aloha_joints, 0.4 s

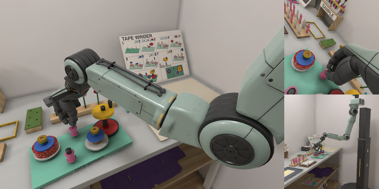R joints -48 10 93 -6 -66 9, 463 423 97, 0 0 -100, 77 63 0, 8, tips 20 44 148, 31 71 149, 8 71 149, -14 51 68. Torso joints 816. Base. Camera -12 271 483, 82 -18 -54, -21 -98 0
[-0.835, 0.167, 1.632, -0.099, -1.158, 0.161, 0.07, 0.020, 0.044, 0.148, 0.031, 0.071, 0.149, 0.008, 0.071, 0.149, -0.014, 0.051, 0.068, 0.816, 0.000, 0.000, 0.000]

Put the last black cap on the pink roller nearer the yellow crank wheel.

[-0.836, 0.164, 1.608, -0.101, -1.131, 0.164, 0.00, 0.020, 0.049, 0.146, 0.030, 0.069, 0.149, 0.008, 0.067, 0.148, -0.014, 0.051, 0.068, 0.816, 0.000, 0.000, 0.000]
